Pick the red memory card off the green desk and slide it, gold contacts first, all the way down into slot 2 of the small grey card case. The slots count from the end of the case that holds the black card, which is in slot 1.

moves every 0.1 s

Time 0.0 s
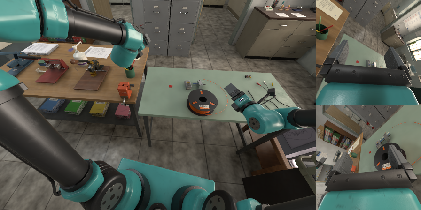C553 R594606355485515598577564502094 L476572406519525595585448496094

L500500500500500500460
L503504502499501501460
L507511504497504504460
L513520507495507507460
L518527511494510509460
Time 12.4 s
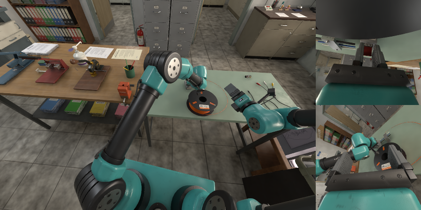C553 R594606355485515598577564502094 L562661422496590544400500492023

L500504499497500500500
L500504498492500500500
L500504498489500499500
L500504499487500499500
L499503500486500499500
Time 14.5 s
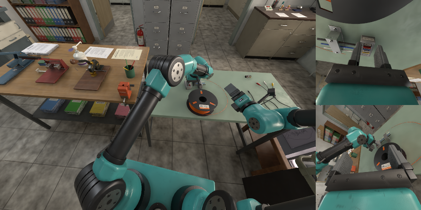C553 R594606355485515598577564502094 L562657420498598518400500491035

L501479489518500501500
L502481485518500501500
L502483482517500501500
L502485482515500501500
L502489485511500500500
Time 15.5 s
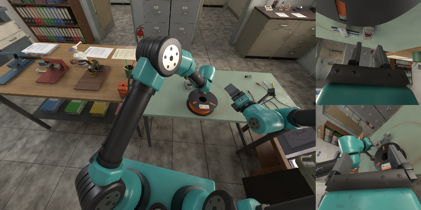C553 R594606355485515598577564502094 L563644409495584554400500491035

hold
hold
hold
hold
hold
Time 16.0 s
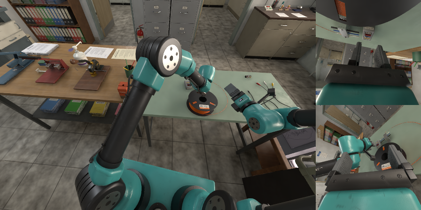C553 R594606355485515598577564502094 L563644409495584554400500491035

done
